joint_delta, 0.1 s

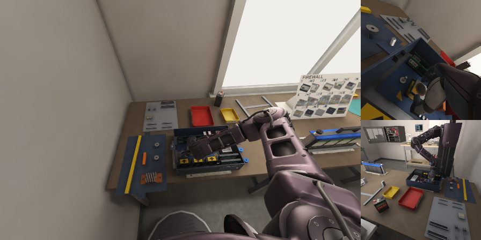R joints 75 40 -124 111 16 -64 114, 453 -142 35, 0 0 -100, 99 -13 0, 21, tips 14 16 91, 14 60 92, 5 37 54, -8 34 49, -18 35 44. Torso joints 763. Base. Head -12 48. Camera 128 -19 662, 65 -14 -74, -21 -98 0

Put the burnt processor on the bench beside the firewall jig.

R506498495502503500503485t500505498i501493498m500501499r500501499l500500499 B500500500
